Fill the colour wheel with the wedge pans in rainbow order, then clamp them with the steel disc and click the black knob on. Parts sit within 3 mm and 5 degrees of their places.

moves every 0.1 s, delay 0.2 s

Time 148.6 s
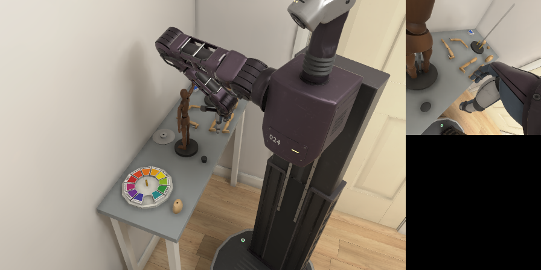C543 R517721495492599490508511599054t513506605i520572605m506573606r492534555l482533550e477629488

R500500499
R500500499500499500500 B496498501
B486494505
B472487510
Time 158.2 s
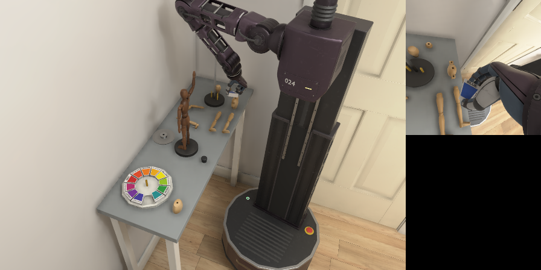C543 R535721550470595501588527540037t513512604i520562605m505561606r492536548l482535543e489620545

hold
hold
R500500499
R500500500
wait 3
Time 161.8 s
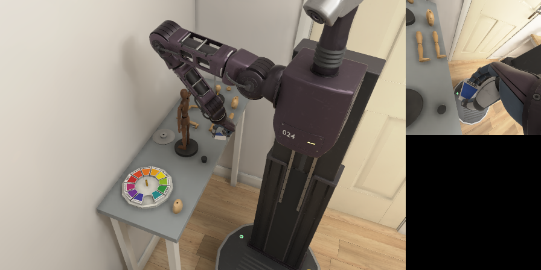C543 R517724480476597505593521531037t513512604i520562605m505561606r492536548l482535543e474620480

R474513455499525496500
R470514454500527497500
R464514455500529497500
R460514456499531497500
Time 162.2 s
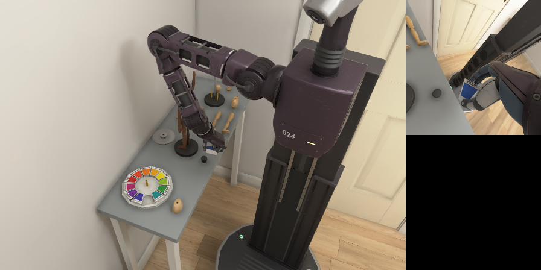C543 R507729464484598510599516501037t513512604i520562605m505561606r492536548l482535543e473623478

R456514459499532497500
R453514461499533496500
R450514464499534496500
R448514466499534495500
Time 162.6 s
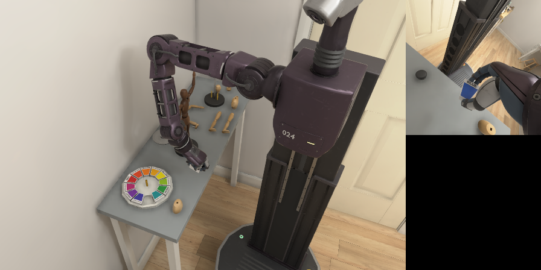C543 R491734449493599514592512462037t513512604i520562605m505561606r492536548l482535543e472629477

R448514471500533495500
R449514474500531494500
R451515478500530494500
R454516480500528494500
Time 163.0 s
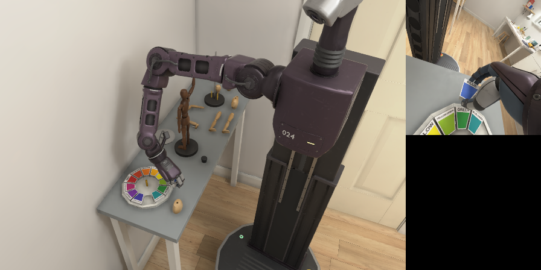C543 R471740437507599514567506426037t513512604i520562605m505561606r492536548l482535543e471639473

R460516484501525493500
R466515488501521493500
R473513492501517493500
R480510495501512495500
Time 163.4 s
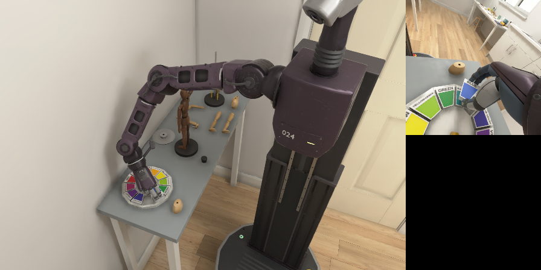C543 R455746430521597510540501408037t513512604i520562605m505561606r492536548l482535543e472653466

R490506498501507497500
R497502499
hold
hold
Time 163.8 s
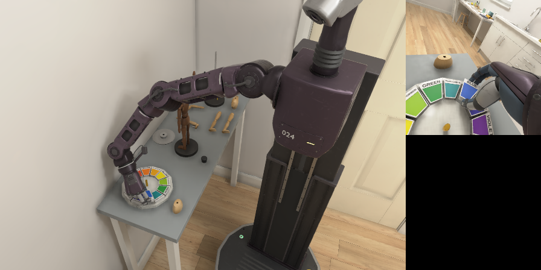C543 R450749429527596507529499404037t513512604i520562605m505561606r492536548l482535543e473660461

hold
hold
R502499501
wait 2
Rt502519497
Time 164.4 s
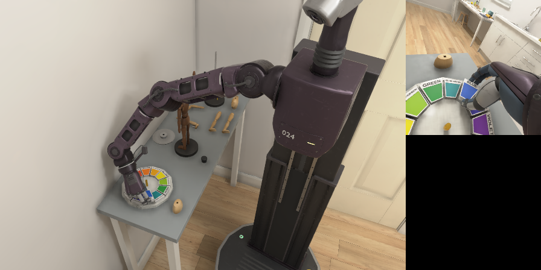C543 R450749429527596508529500404037t513512604i520562605m505561606r492536548l482535543e473660461

hold
hold
R501499499500500499500e503505499
R501499499501501497500e503509497
R500500498501502494500e504515489
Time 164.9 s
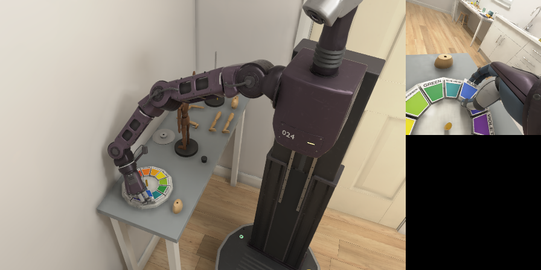C543 R450749429527596508529500404037t513512605i520562605m505561605r492536548l482535543e473660461

R499501498501503493500
R499502498500503493500
R500504498
R501507499500500498500
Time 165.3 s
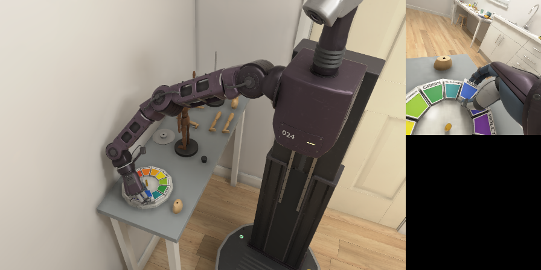C543 R450749429534594508526498403037t513512605i520562605m505561605r492536548l482535543e474666456

R503509499500500499500
R505509499e507518468
R504505499501500500500e506512475
R501501499e503506485
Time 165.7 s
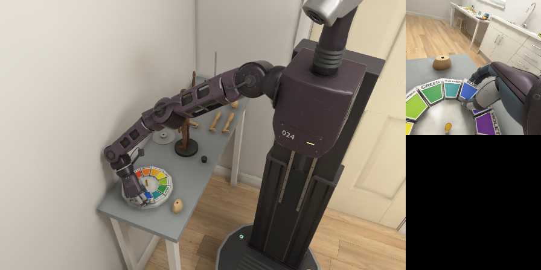C543 R450752428537592507525497403037t513512605i520562605m505561605r492536548l482535543e477672447

Re501503496
hold
hold
Rt501515498i499493499m500493498e498497506
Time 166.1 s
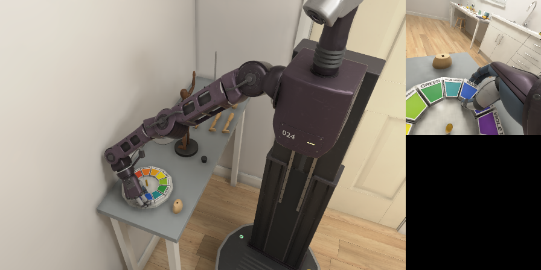C543 R450753428537592508525498403037t513512605i520562605m506561605r492536548l482535543e477674443

R501499500t500505500i500498500m500497500
R501498500t500499500i500501500m500501500
R501498500499500501500t500497500i500503500m500503500
R501499501499500504500t500496500i500505500m500505500
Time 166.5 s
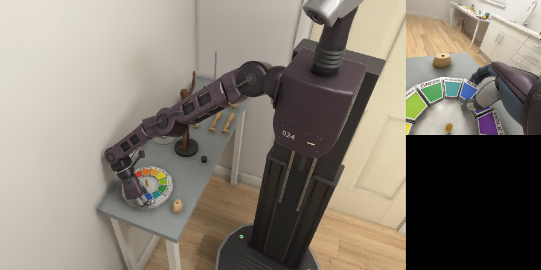C543 R450753428537593508525498403038t513511605i520562605m506561605r492536548l482535543e477673444

R502496500499500507500t500495500i500507500m500510500r500500501l500499503
R503490500500500508500t500499500m499509500r500498505
R505485499501500507500t500505500i500499500m499501500r500498508l501498507
R509478499502499507500i500496500m500494500r500499506l501499505e495465535
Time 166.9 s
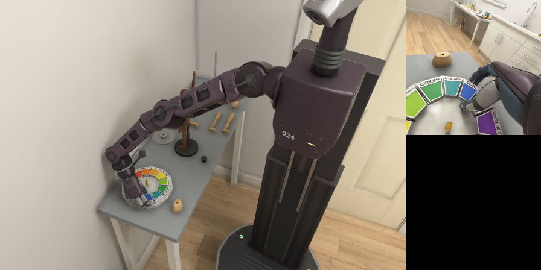C543 R450752428532595507525498403050t513506605i520568605m506568606r492536548l482534544e474664456

R515473499504499508500i500497500m500496500
R522468500504499509500t500506500i500497500m500498500
R530467501505500510500t499501500i500501500m500501500
R538467504504501510500i500501500
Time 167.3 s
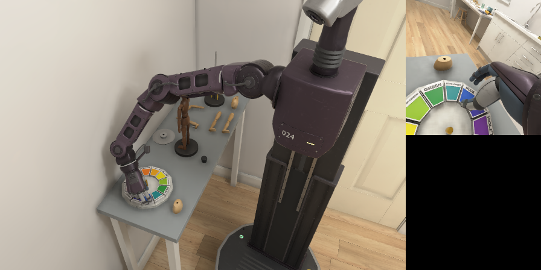C543 R453744429521597511526505404042t513511605i520566605m505566605r492534555l482533550e471648469

R543468505503503510500
R547470508502504509500
R548473509501505508500
R549477512500506507500
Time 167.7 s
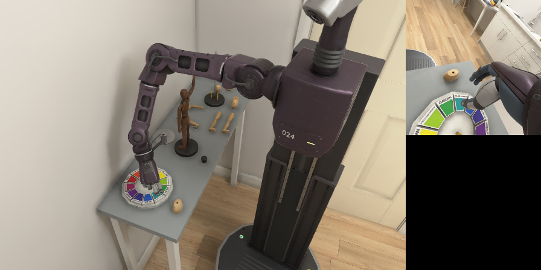C543 R466732431508598516522514404042t512512605i520567605m505567605r492534555l482533550e472626476

R548480513498507506500
R547484514497508506500e512483515
R544487514496508506500e511491513
R541490515495508506500
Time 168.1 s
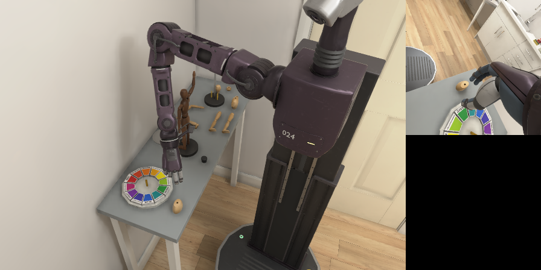C543 R484723437499599515513515402042t512512605i520567605m505567605r492534555l482533550e476616481

R536492512494507506500
R529495511495506505500
R523497508496505504500
R513499505
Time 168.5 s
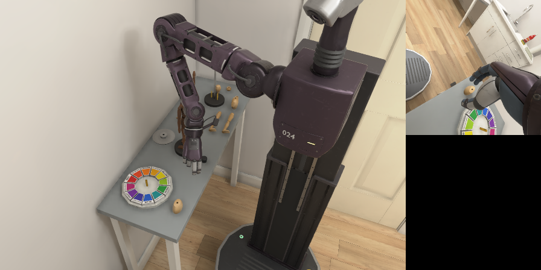C543 R499719442492599508502508400042t512512605i520567605m505567605r492534555l482533550e478615484

R506499501
hold
hold
hold
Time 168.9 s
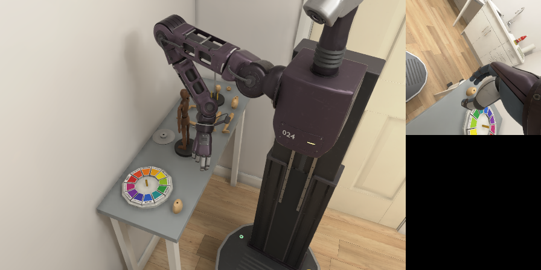C543 R503719444490599506498505400042t512512605i520567605m505567605r492534555l482533550e478617484

hold
hold
R500501498
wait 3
B499499499
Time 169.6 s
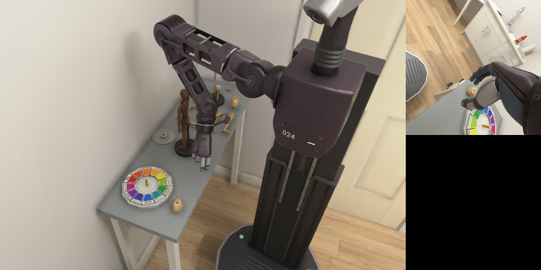C543 R503719444490599506498506400042t512512605i520567605m505567605r492534555l482533550e478617484

B492496489
B479490472
B464484453
B455481442
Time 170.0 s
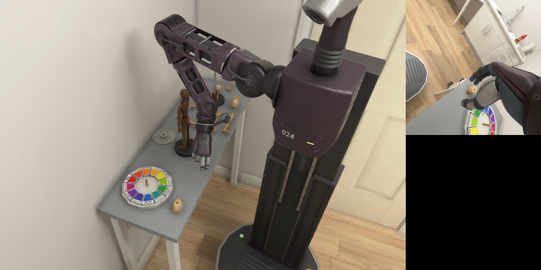C543 R503719449490599507495507400042t512512605i520567605m505567605r492534555l482533550e480617491

B454481441
R502499499 B460483449
B473488465
B488494483
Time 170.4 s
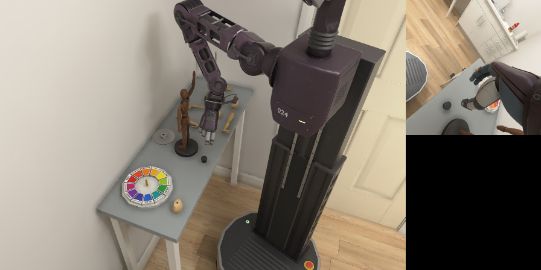C543 R511719483491599507479505402042t512512605i520567605m505567605r492534555l482533550e494617526

B491493485
B482485472
B468476453
B459471441
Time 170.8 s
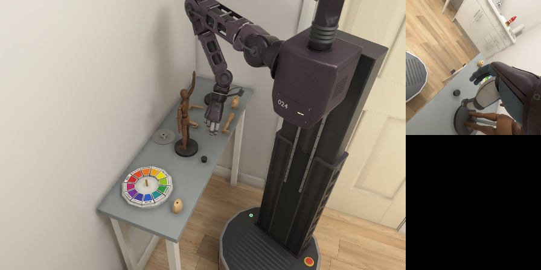C543 R514719491492599509473507404042t512512605i520567605m505567605r492534555l482533550e500617538

B458470440
B464474449
B477483467
B491493486
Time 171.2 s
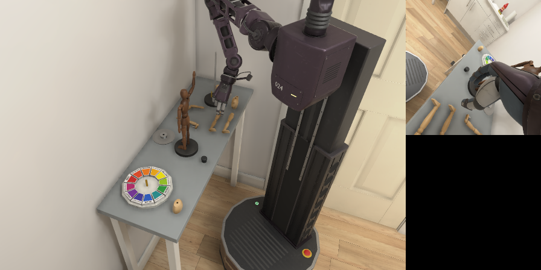C543 R525719526493599509458505409042t512512605i520567605m505567605r492534555l482533550e518617571

hold
hold
hold
hold
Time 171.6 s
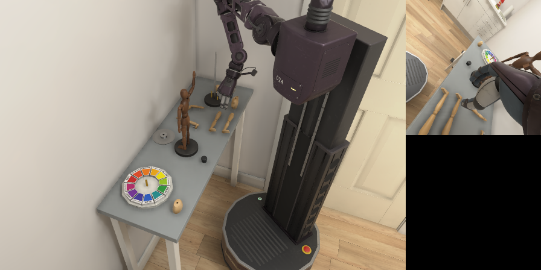C543 R526719527494599510456506410042t512512605i520567605m505567605r492534555l482533550e521617575

hold
hold
hold
R493503498499500499500
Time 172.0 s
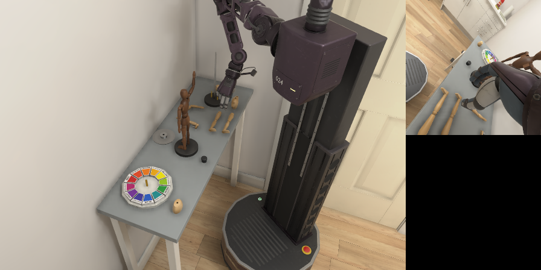C543 R527719529493599509456506410042t512512605i520567605m505567605r492534555l482533550e521617575

R486507500498500499500
R476511502496501499500
R469515502496501498500
R461518501495502498500
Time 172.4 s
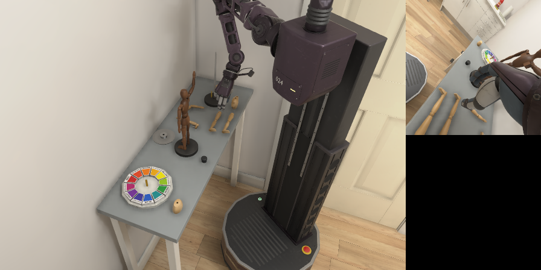C543 R522721529494600507456504410042t512512605i520567605m505567605r492534555l482533550e520617575

R456520499496502498500
R450521497496502499500
R447522495497503500500
R445522493498503500500
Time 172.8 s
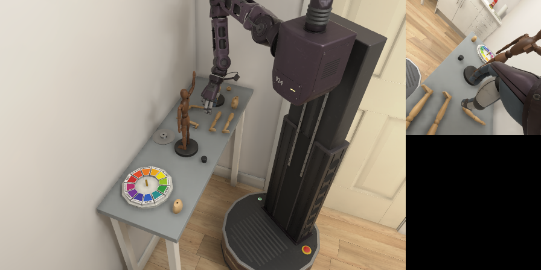C543 R506729529497600501454500411042t512512605i520567605m505567605r492534555l482533550e518623574

R444521490499504500500
R444520488500503501500
R445519486501503501500
R449518484501503501500
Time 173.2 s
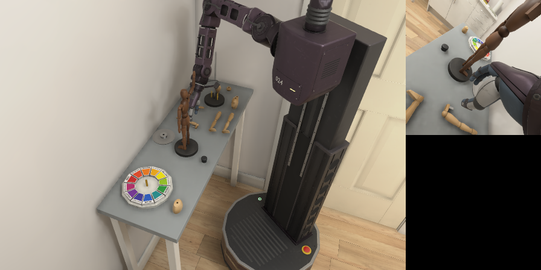C543 R484737526497600499450498413042t512512605i520567605m505567605r492534555l482533550e512634570

R453517484501503501500
R458515485502502501500
R463512487
R471509490502501500500
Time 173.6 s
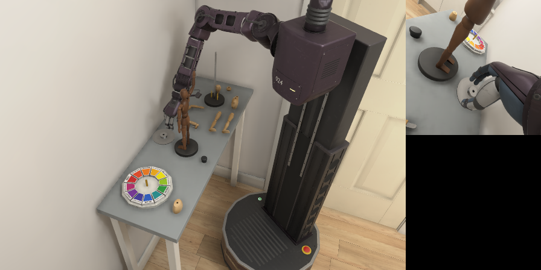C543 R466744520496600500448498415042t512512605i520567605m505567605r492534555l482533550e504643561

R479507492501501499500
R489504496
R496501498
hold
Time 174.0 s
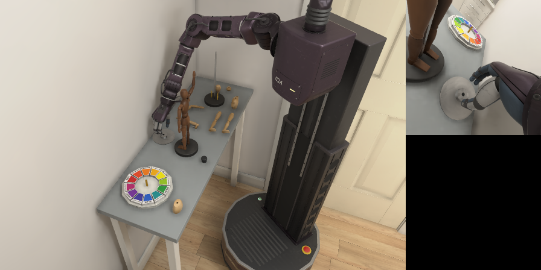C543 R456747517497600502447500415042t512512605i520567605m505567605r492534555l482533550e497646553

hold
hold
hold
R502499499
hold
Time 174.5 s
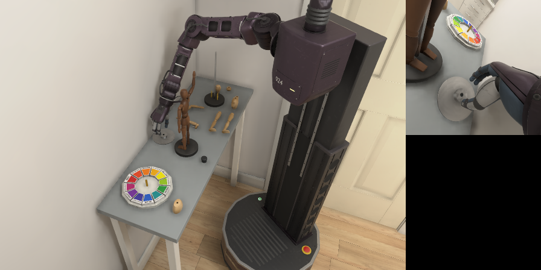C543 R456747517497600502447500415042t512512605i520567605m505567605r492534555l482533550e497646553

R502499500
hold
hold
hold
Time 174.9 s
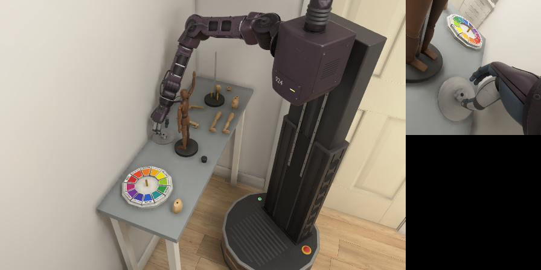C543 R457747517497600502447500415042t512512605i520567605m505567605r492534555l482533550e497646553

R501501500
R501503500
R501509501
R501514501
R501517501
R501517500t500505500i500495500m500495500
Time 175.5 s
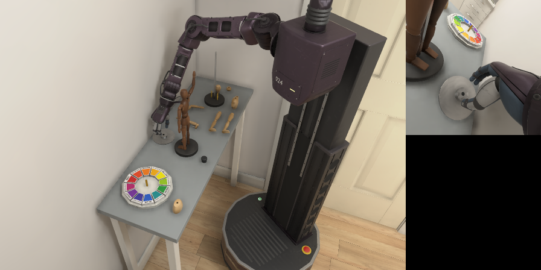C543 R457749518497600502447500415042t512512605i520567605m505567605r492534555l482533550e497648552

R501512499
R501507499t500505500i500495500m500495500
Rt500505500i500495500m500495500
Rt500505500i500495500m500495500
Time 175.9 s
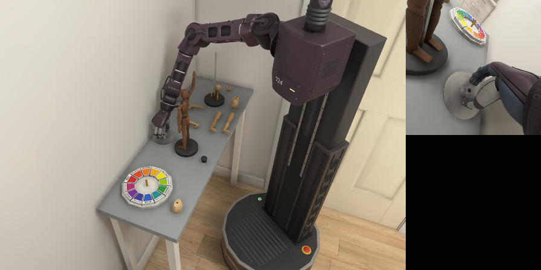C543 R457755518498600502447500415034t512516605i520563605m505563605r492534555l482533550e497653549

Rt500505500i500495500m500495500
Rt500501500i500495500m500494500
Rt501506499i500498500m500497499
Rt501516495i499494498m500494497r500500498l500500498
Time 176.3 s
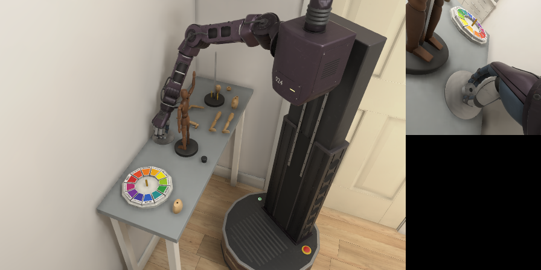C543 R457755518497600502447500415026t512518605i520557606m505557606r492534555l482533550e497653549

R501500500t502526492i498491497m499491496
R501498500t502526491i498489496m499489495r500500498
R504487500499500500500i498488496m499487495r500500498l501500498
R509475502498501500500m500487495r500500498
R519468508497502500500r500500498l501500498
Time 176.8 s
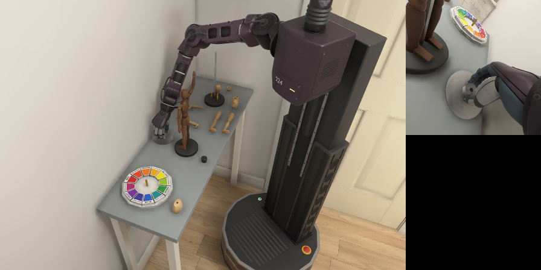C543 R457754518498600502447500415023t513522604i520557605m504558605r492534553l482533548e497652550

R530469514497503500500i499488497r500500498l500500498
R539471518496503500500
R546472519496503499500r500500498l500500498
R552475517496504499500
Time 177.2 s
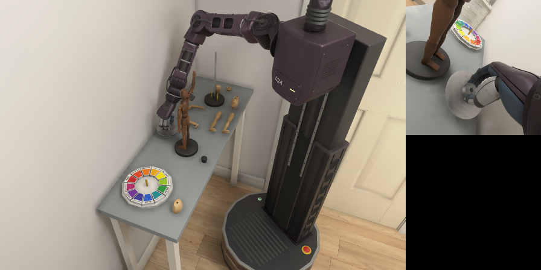C543 R466743523497600498444497417023t513522604i520557605m505558605r492534550l483533545e505642563

R557479512497504498500r500500498l500501499
R562482506498505499500
R562484501499505499500
R563487497501506500500r499501499l500501499
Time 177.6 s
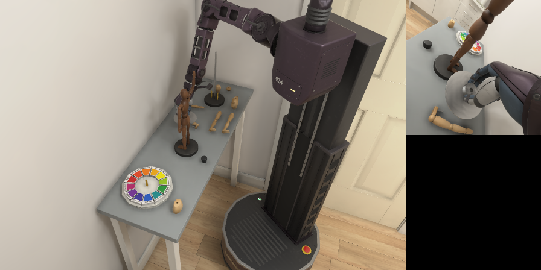C543 R487734528499600493440494420023t513522604i520557605m505558605r492534548l482534544e514630572

R560489493502506500500
R555491490502506500500
R547492489503506500500
R538494489503505500500r500501499
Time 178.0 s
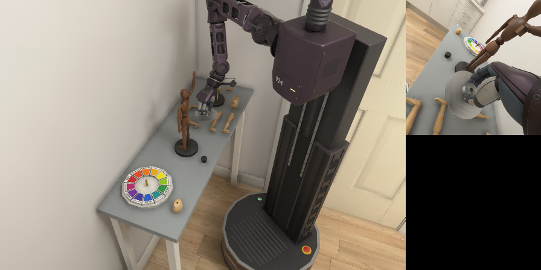C543 R510729527498600495433495426023t513522604i520557605m505558605r491535548l482535543e517626574

R528496491503504500500
R515498495
R506499497
hold
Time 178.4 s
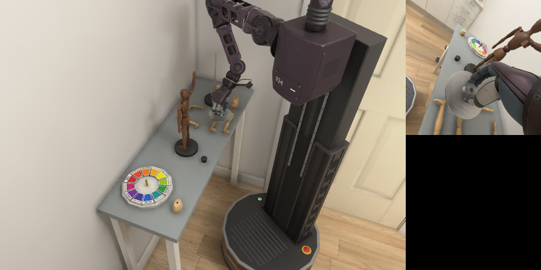C543 R522728524497600499429497430023t513522604i520557605m505558605r491536547l482535543e516630573

hold
hold
hold
R499500497
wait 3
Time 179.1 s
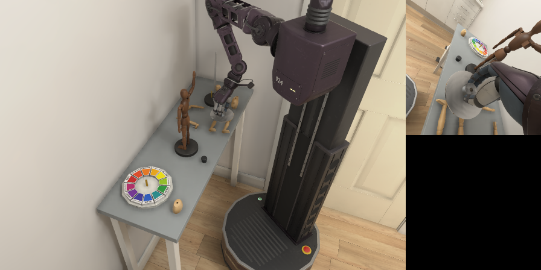C543 R522728524497600499429497430023t513522604i520557605m505558605r491536547l482535543e516630573

hold
B504503499
B511509498
R499499498500500500500 B521516497
R499499495 B529523496
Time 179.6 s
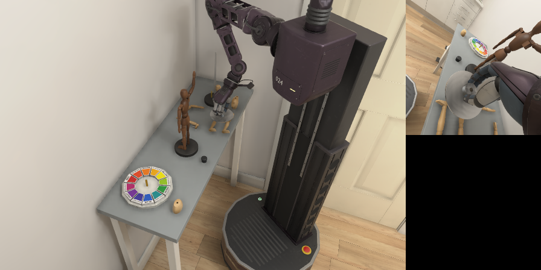C543 R522728523497600498429497430023t513522604i520557605m505558605r491536547l482535543e515630571

B536529494
B542533493
B548537492
B552540492
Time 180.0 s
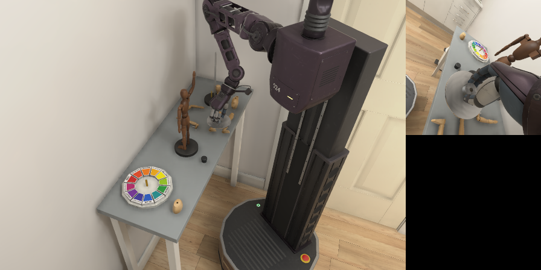C543 R517728509497600498428497431023t513522604i520557605m505558605r491536547l482535543e511630555

B555543491
B556543491
B557544491
B555543491
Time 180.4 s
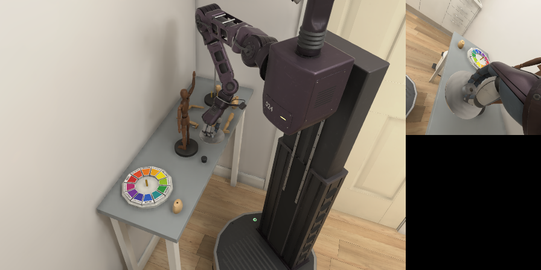C543 R509728485497600498426497432023t513522604i520557605m505558605r491536547l482535543e503630531

B552541491
B548537492
B543533493
B537529494
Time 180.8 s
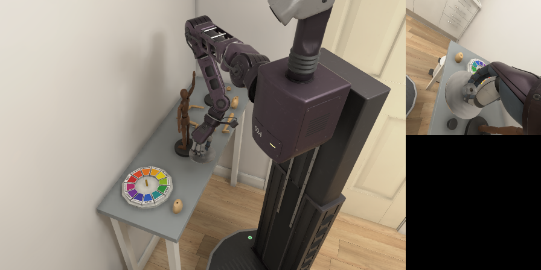C543 R499728460497600499425497434023t513522604i520557605m505558605r491536547l482535543e496630507

B529523495
B521517497
B513510498
hold
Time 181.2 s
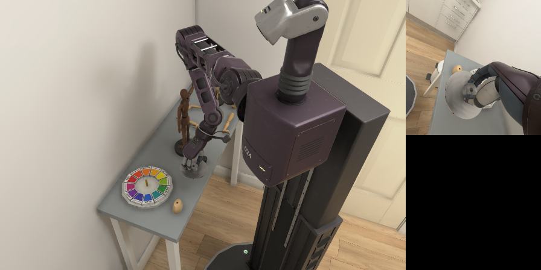C543 R492728444497600499424497436023t513522604i520557605m505558605r491536547l482535543e491630494

hold
Rt501523492r500501500
hold
hold
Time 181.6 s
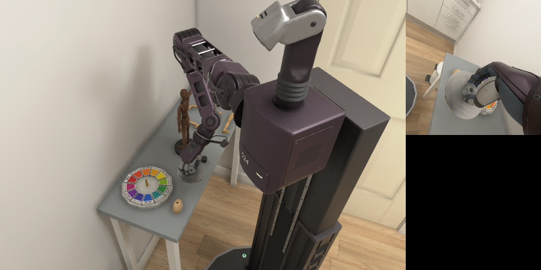C543 R492728443497600499423497436023t513522604i520557605m505558605r491536547l482535543e490630492

hold
hold
hold
R494501499
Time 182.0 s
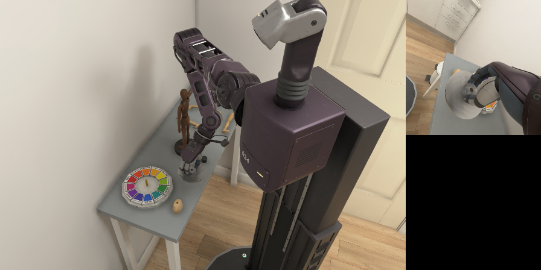C543 R492728442497600499423497436023t512522604i520557605m505558605r492536547l482535543e490630492

R487503499501501500500
R478506500501503500500
R471508501501504500500
R464510500501504500500
